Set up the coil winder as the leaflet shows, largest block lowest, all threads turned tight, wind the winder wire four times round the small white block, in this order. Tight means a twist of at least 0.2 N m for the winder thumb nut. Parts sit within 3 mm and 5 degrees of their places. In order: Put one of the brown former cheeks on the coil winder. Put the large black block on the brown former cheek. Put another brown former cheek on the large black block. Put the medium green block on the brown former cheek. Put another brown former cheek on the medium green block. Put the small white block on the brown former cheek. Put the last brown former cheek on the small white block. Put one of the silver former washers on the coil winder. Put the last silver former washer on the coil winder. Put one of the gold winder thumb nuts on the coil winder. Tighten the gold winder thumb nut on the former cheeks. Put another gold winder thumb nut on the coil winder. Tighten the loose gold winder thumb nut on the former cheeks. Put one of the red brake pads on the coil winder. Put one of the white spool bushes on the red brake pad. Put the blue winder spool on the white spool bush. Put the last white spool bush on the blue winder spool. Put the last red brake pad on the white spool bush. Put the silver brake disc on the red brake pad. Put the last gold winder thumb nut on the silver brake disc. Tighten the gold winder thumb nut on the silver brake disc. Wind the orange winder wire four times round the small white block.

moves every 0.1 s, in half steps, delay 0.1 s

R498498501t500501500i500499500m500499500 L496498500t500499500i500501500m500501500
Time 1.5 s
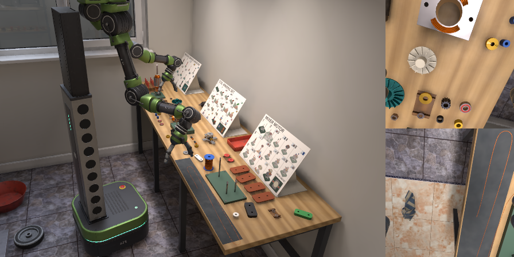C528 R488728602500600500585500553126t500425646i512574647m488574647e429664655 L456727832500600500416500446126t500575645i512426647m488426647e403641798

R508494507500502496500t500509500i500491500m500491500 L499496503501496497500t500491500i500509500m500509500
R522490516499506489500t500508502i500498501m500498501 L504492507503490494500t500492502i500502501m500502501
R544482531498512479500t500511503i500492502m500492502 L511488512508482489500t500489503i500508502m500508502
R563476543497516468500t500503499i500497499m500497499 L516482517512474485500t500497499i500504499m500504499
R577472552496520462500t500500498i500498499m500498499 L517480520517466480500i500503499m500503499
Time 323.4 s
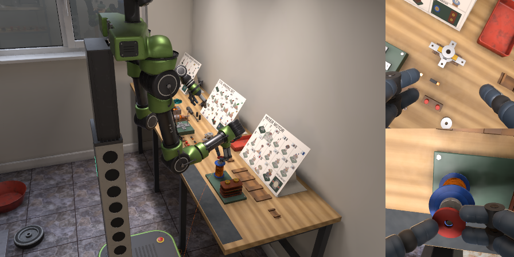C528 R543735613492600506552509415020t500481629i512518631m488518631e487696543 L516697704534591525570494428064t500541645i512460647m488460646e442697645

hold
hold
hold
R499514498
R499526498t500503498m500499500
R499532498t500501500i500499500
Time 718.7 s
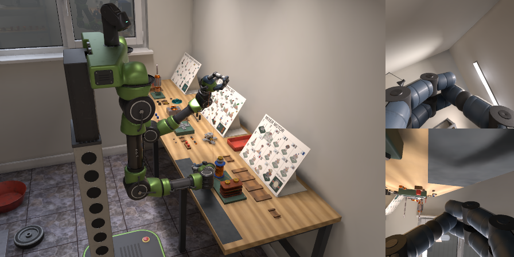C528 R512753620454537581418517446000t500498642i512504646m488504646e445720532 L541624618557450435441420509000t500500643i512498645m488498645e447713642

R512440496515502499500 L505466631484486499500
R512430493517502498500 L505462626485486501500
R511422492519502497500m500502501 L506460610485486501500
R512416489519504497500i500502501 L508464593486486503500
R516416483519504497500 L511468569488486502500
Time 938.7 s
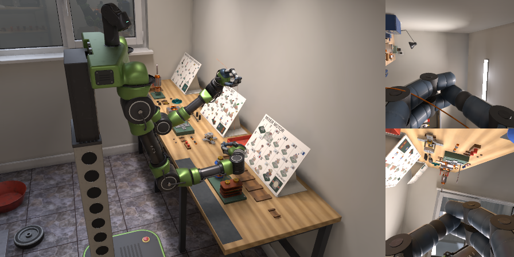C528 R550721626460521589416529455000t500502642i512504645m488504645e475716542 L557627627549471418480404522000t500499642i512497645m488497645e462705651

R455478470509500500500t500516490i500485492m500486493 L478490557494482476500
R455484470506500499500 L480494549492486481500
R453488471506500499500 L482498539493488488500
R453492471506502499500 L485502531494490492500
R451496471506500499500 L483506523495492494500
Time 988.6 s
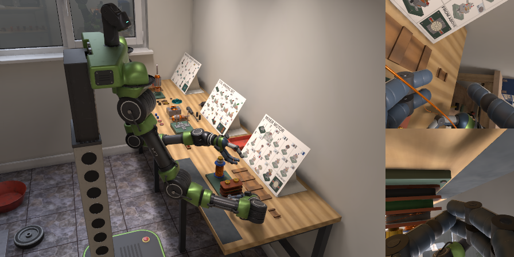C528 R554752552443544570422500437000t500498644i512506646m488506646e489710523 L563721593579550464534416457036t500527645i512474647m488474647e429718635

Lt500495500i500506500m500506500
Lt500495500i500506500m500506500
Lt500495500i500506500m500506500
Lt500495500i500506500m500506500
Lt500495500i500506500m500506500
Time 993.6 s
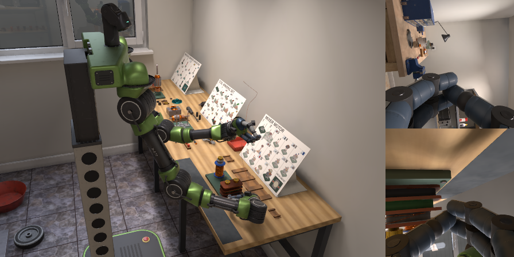C528 R554752552443544570422500437000t500498644i512506646m488506646e489710523 L571664548545492411484401501000t500501642i512499645m488499645e467701621

L498450492480506535500
L498458496485504531500
L497472499490502519500
L498484501494500510500
hold
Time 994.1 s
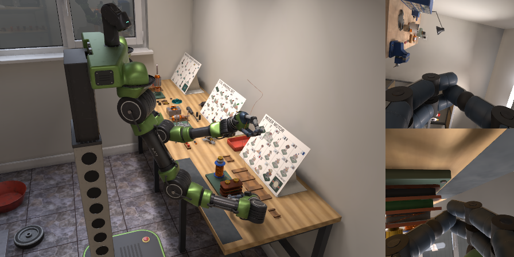C528 R554752552444544570422500437000t500498644i512506646m488506646e489710523 L572655545543490410506401514000t500501642i512499645m488499645e467700619

L496496502
hold
hold
hold
hold
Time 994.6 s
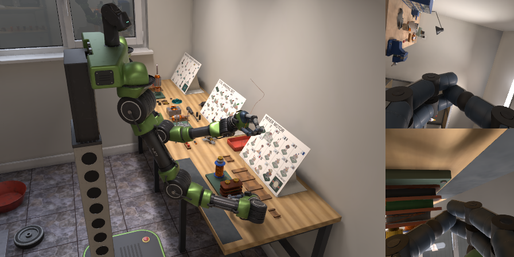C528 R554752552443544570422500437000t500498644i512506646m488506646e489710523 L572655545543489410508402515000t500501642i512499645m488499645e467700619

hold
hold
hold
L496490502
L496480502
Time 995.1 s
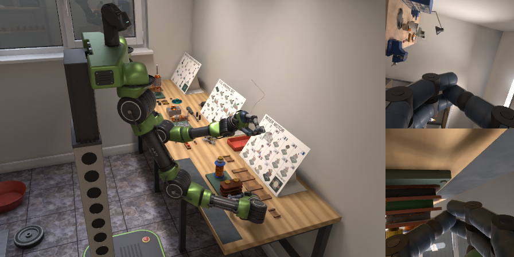C528 R554752552443544570422500437000t500498644i512506646m488506646e489710523 L572655545543489410508402515000t500501642i512499645m488499645e467700619

L496470502
L496464502
L496464502
Rt500509496i500493497m500493497 L496468502
Rt500517490i500486493m500487493 L496478502
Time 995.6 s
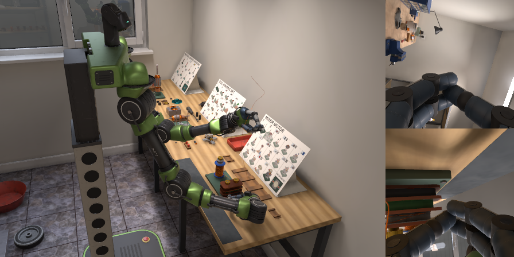C528 R554752552443544570422500437000t500498644i512506646m488506646e489710523 L572650545543489410508402515000t500501642i512499645m488499645e468699619

Rt500520488i500483491m500484491
Rt500518489i500484492
hold
Rm500486493
hold
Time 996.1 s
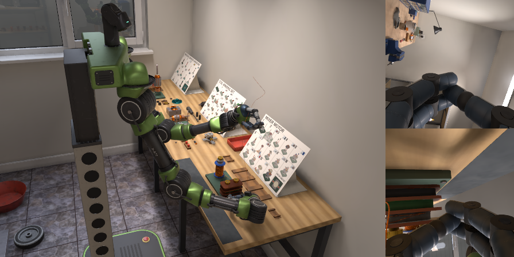C528 R554752552443544570422500437000t500502642i512504645m488504645e489710523 L572647545543489410508402515000t500501642i512499645m488499645e468699619

hold
hold
hold
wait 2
R493500490 L496498497
R486500478498498501500 L495496494
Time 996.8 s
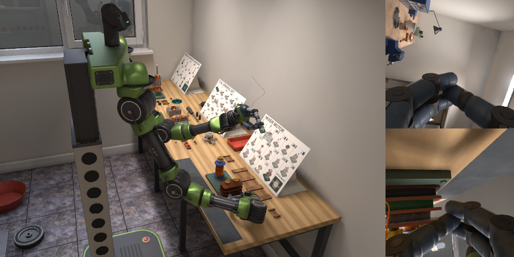C528 R554752552443544570422500437000t500502642i512504645m488504645e489710523 L572647545543489410508402515000t500501642i512499645m488499645e468699619

R476502463496494502500 L490498489
R469502453495492503500 L485498485
R461502451493492504500 L482502482
R453504453493492504500 L479504482
R446504461493494504500 L476508483
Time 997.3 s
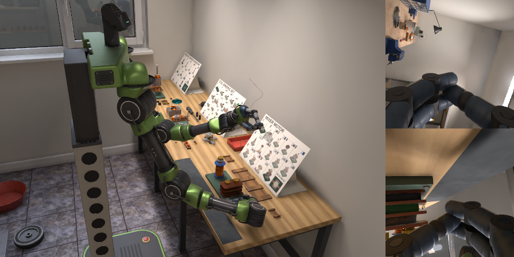C528 R550752545441545567424497435000t500502642i512504645m488504645e488711522 L570647543543489410508401515000t500501642i512499645m488499645e468699618

R441504470496496505500 L472512485
R435506480496496505500 L469516489
R433506488 L468518490
R431506498497498504500 L467520493
R430504505497500504500 L468520494
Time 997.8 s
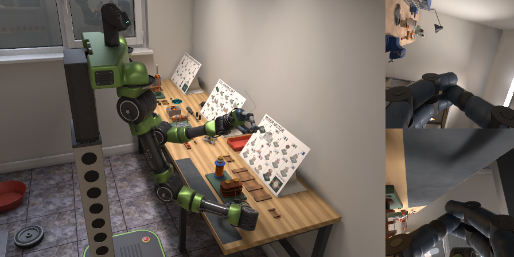C528 R538754539437546563427493432000t500502642i512504645m488504645e480714522 L565650540543489410508402515000t500501642i512499645m488499645e464702617

R431504511 L468520499
R432502517 L468518503
R434502521500500500500 L470516507
R436500525502500499500 L471514509
R442500523 L473512509
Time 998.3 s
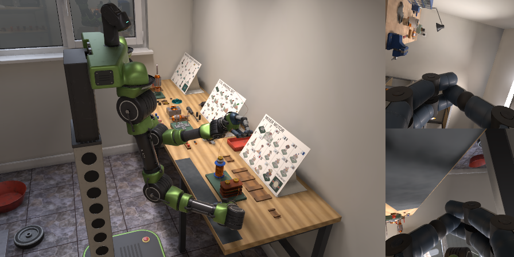C528 R525755541437546563427491433000t500502642i512504645m488504645e467718526 L559654539543489410508402515000t500501642i512499645m488499645e458705618

R453500522502500499500 L478510509
R469500514
Lt500489494i500510495m500510495
L496500502t500495498i500505498m500504498
R496498502 Lt500495498
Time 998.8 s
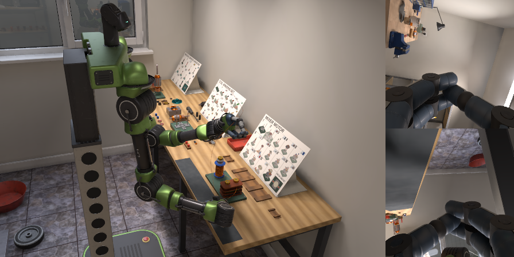C528 R516755545437545563426492433000t500502642i512504645m488504645e459719530 L556656541543489410508402515000t500501642i512499645m488499645e455708620

Lt500487493i500512494m500512494
Lt500482489i500515491m500515491
Lt500485491i500513493m500513493
Lt500492495i500508496m500508496
Lt500497498i500504498m500503498
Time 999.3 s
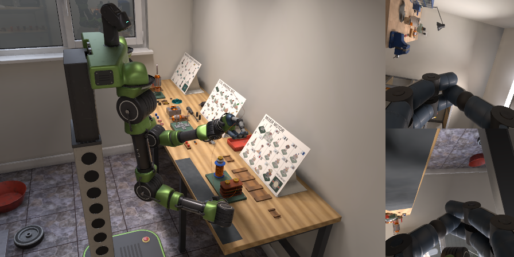C528 R516755545437545563427492433000t500502642i512504645m488504645e458719530 L556656541543489410508402515000t500501642i512499645m488499645e455708620

Lt500503501i500498501m500498501
Lt500503501i500498501m500498501
Lt500503501m500498501
Lt500493497i500506497m500506497
Lt500485491i500513493m500512493
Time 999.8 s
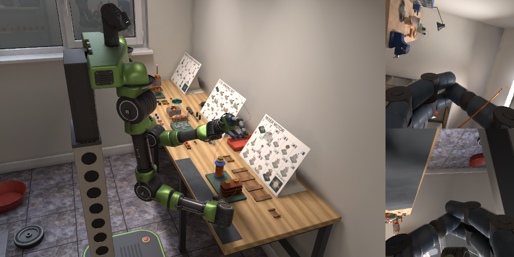C528 R516755545437545563427492433000t500502642i512504645m488504645e458719530 L556656541543489410508402515000t500504643i512497646m488497646e455708620

Lt500482489i500515491m500515491
Lt500488493i500511494m500511494
Lt500495497i500505497m500505497
Lt500501501i500499500m500500501
L495496503t500505502i500497501m500497501
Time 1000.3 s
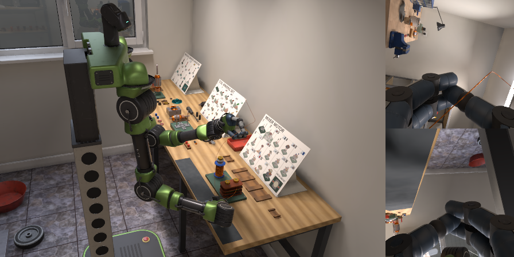C528 R516755545437545563427492433000t500502642i512504645m488504645e458719530 L556656541543489410508402515000t500501641i512499645m488499645e455708620

L495490507499500503500m500498501
L492482511497500506500m500498501
L490476516496502509500t500503501
L490470519495502512500i500498501
L491468521493502513500
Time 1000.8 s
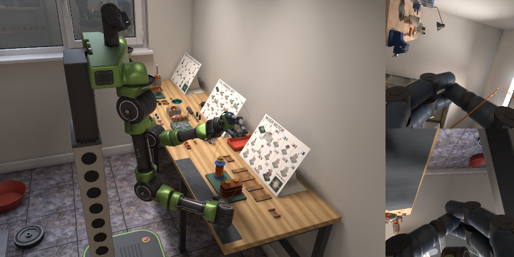C528 R516755545437545563427492433000t500502642i512504645m488504645e458719530 L555654542543490410511402517000t500504642i512497645m488497646e454708620

L491466521493502513500m500499500
L491468521493500513500i500499500
L489468522493500513500t500494497i500506497m500506497
L489466522493500513500t500486493i500513494m500513494
L488468520494502510500t500481490i500516492m500516492
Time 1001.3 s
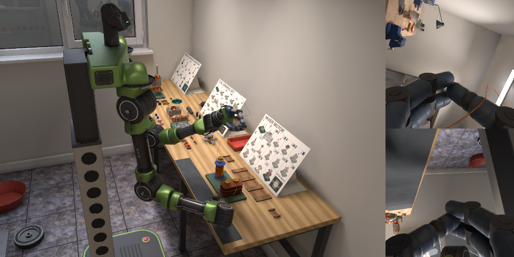C528 R516755545437545563427492433000t500502642i512504645m488504645e458719530 L554649546543490410520404520000t500505643i512496646m488496646e454708621

L491470518494502510500i500515492m500515492
L491478514
hold
L496492505i500515492
Lt500485492m500515492
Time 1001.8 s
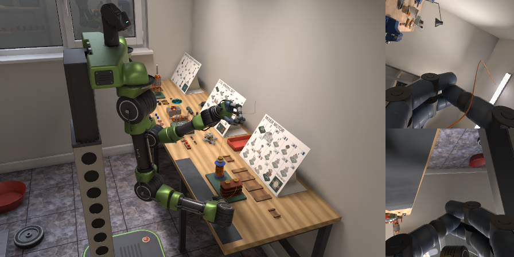C528 R516755545437545563427492433000t500502642i512504645m488504645e458719530 L553644549543489410526406524000t500500641i512498645m488498645e454709622

hold
hold
R488500507 L491500505
R478500514 L486502507503500496500
R465500523500498500500 L478506514503498494500
R457500529498498501500 L474506518506498490500
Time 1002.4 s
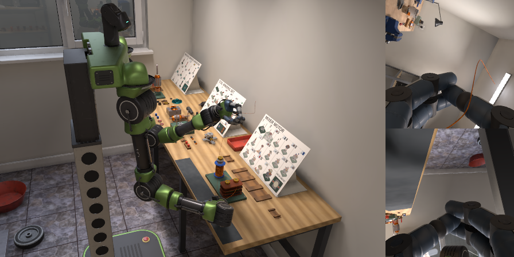C528 R515755545437545563427492433000t500502642i512504645m488504645e457719530 L552644549543489410526406523000t500500642i512499645m488498645e453709622

R452500534498496501500 L470508525505498488500
R450500538 L470506529505500488500
R451498539497496504500 L470506534504500491500
R454498542494494505500 L470504538
R458496545492494506500 L469502544
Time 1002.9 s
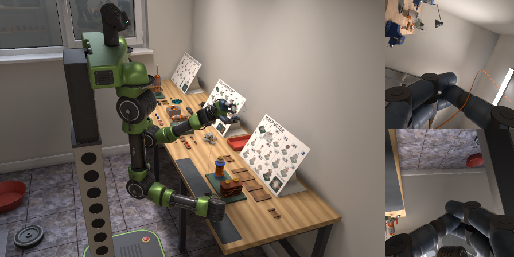C528 R506756552435546561428491431000t500502642i512504645m488504645e448720534 L547645554543490410519404520000t500500642i512499645m488498645e449711625

R462496547490492507500 L470500550
R466494552490492507500 L471498552499500498500
R470496554491492509500 L474496554
R472496555494496505500 L478496552
R478498557498500501500 L481496550
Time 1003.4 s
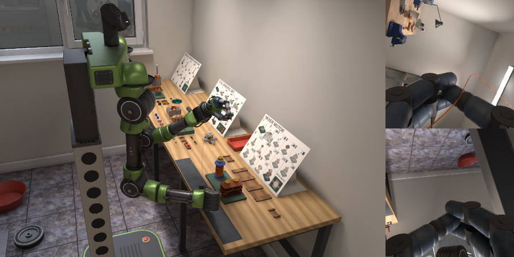C528 R499755562430546554433482428000t500502642i512504645m488504645e442719535 L542646563543489410517404520000t500500642i512499645m488498645e444714629

R481498558504504498500 L485494549
R486500559505504497500 L487492548
R490500559505504497500 L489492544
R492502558504504495500t500514491 L492494540
R496502552504504495500t500508494i500490495m500490495 L494494535
